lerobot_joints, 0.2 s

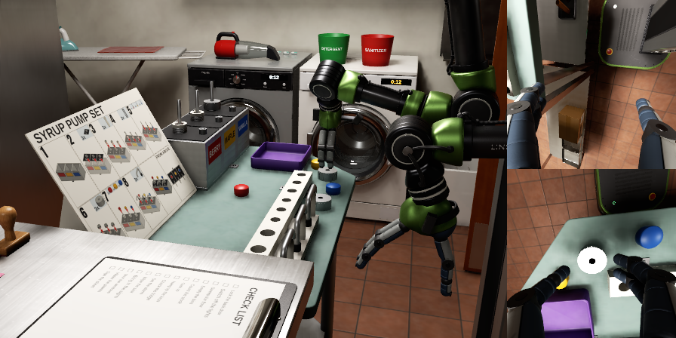R joints 7 -20 124 -40 -98 -102, 320 -323 860, 0 0 -100, 5 100 0, 63, tips 0 -40 145, 12 40 147, -12 39 147. L joints -4 -53 138 1 -110 2, 129 219 846, 25 0 -97, -97 3 -25, 126, tips 0 75 145, 12 -74 147, -12 -74 147. Torso joints 661. Base. Camera 181 1076 1340, 23 -91 -34, -97 -24 -1
{"right_j1.pos": 7.4, "right_j2.pos": -20.5, "right_j3.pos": 124.1, "right_j4.pos": -40.4, "right_j5.pos": -97.5, "right_j6.pos": -102.1, "right_grip.pos": 50, "right_thumb_x.pos": 0.0, "right_thumb_y.pos": -40.2, "right_thumb_z.pos": 145.3, "right_index_x.pos": 11.5, "right_index_y.pos": 39.7, "right_index_z.pos": 146.9, "right_middle_x.pos": -11.5, "right_middle_y.pos": 39.2, "right_middle_z.pos": 146.9, "left_j1.pos": -3.7, "left_j2.pos": -52.9, "left_j3.pos": 138.0, "left_j4.pos": 0.6, "left_j5.pos": -110.4, "left_j6.pos": 2.3, "left_grip.pos": 100, "left_thumb_x.pos": 0.0, "left_thumb_y.pos": 75.2, "left_thumb_z.pos": 145.4, "left_index_x.pos": 11.5, "left_index_y.pos": -74.0, "left_index_z.pos": 146.6, "left_middle_x.pos": -11.5, "left_middle_y.pos": -74.0, "left_middle_z.pos": 146.6, "t1.pos": 661.4, "forward.pos": 0.0, "left.pos": 0.0, "turn_left.pos": 0.0}

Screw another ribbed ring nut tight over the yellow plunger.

{"right_j1.pos": 7.6, "right_j2.pos": -20.2, "right_j3.pos": 123.8, "right_j4.pos": -40.3, "right_j5.pos": -97.3, "right_j6.pos": -102.3, "right_grip.pos": 50, "right_thumb_x.pos": 0.0, "right_thumb_y.pos": -40.5, "right_thumb_z.pos": 145.0, "right_index_x.pos": 11.5, "right_index_y.pos": 39.5, "right_index_z.pos": 147.0, "right_middle_x.pos": -11.5, "right_middle_y.pos": 39.1, "right_middle_z.pos": 147.0, "left_j1.pos": -3.8, "left_j2.pos": -52.9, "left_j3.pos": 138.0, "left_j4.pos": 0.7, "left_j5.pos": -110.4, "left_j6.pos": 2.4, "left_grip.pos": 100, "left_thumb_x.pos": 0.0, "left_thumb_y.pos": 75.2, "left_thumb_z.pos": 145.4, "left_index_x.pos": 11.5, "left_index_y.pos": -74.1, "left_index_z.pos": 146.5, "left_middle_x.pos": -11.5, "left_middle_y.pos": -74.1, "left_middle_z.pos": 146.5, "t1.pos": 661.4, "forward.pos": 0.0, "left.pos": 0.1, "turn_left.pos": 0.0}
